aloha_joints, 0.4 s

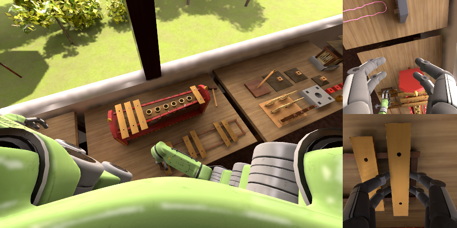R joints -63 -9 1 93 149 102 100, 211 57 27, 0 0 -100, -37 93 0, 37, tips 18 -26 146, 18 26 146, -18 26 146, -18 -26 146. L joints 66 -7 88 37 105 165 -132, 260 600 386, 0 0 -100, 99 15 0, 64, tips 18 40 147, 18 -39 146, -18 -39 146, -18 40 146. Torso joints 817. Base. Head 0 63. Camera 95 3 924, 45 0 -89, 0 -100 0
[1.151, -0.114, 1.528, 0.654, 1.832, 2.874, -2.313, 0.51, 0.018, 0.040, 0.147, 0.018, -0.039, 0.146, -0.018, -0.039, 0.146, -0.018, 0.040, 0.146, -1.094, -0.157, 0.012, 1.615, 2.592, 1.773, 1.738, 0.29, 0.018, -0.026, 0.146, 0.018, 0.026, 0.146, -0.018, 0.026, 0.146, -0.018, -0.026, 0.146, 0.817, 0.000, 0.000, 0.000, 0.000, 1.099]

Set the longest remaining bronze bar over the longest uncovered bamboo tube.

[1.151, -0.114, 1.526, 0.655, 1.833, 2.873, -2.312, 0.51, 0.018, 0.041, 0.147, 0.018, -0.040, 0.147, -0.018, -0.040, 0.147, -0.018, 0.040, 0.147, -1.097, -0.198, 0.066, 1.705, 2.525, 1.912, 1.674, 0.17, 0.018, -0.012, 0.141, 0.018, 0.006, 0.139, -0.018, 0.007, 0.140, -0.018, -0.007, 0.140, 0.817, 0.000, 0.000, 0.000, 0.000, 1.098]
